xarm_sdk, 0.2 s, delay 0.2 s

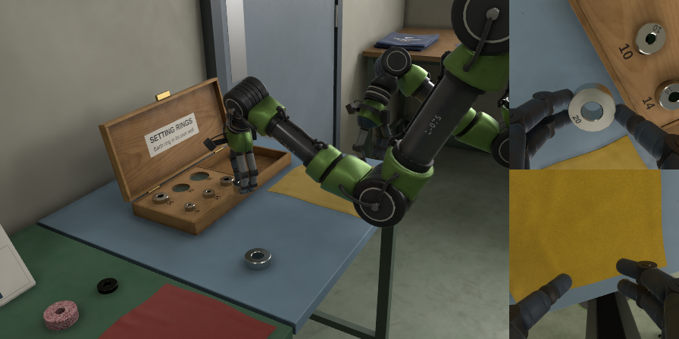R 385 -87 83, 0 0 -100, -26 -97 0, 44, tips 0 -31 145, 12 30 147, -12 31 147. L 605 174 80, -1 0 -100, 82 -58 -1, 38, tips 0 27 145, 12 -29 147, -12 -28 147. Base. Camera -41 1047 625, 52 -74 -43, -83 -55 -6
right.set_servo_cartesian([385.1, -87.1, 82.5, 179.9, 0.2, -15.0])
right.set_gripper_position(300)
right.move_thumb(0.0, -31.1, 145.3)
right.move_index(11.5, 30.3, 146.7)
right.move_middle(-11.5, 30.6, 146.6)
left.set_servo_cartesian([604.8, 173.9, 80.2, -179.7, 0.3, 54.9])
left.set_gripper_position(259)
left.move_thumb(0.0, 27.1, 145.1)
left.move_index(11.5, -28.9, 146.9)
left.move_middle(-11.5, -27.8, 146.8)
base.move(0.0, 0.0, 0.0)

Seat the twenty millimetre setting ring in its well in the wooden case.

right.set_servo_cartesian([385.2, -87.2, 82.4, 179.9, 0.2, -15.0])
right.set_gripper_position(298)
right.move_thumb(0.0, -30.4, 145.2)
right.move_index(11.5, 29.8, 146.7)
right.move_middle(-11.5, 30.7, 146.5)
left.set_servo_cartesian([714.5, 191.4, 80.9, -180.1, -0.1, 54.9])
left.set_gripper_position(158)
left.move_thumb(0.0, 13.1, 141.7)
left.move_index(11.5, -16.8, 143.9)
left.move_middle(-11.5, -16.7, 143.9)
base.move(0.0, -0.2, 0.0)
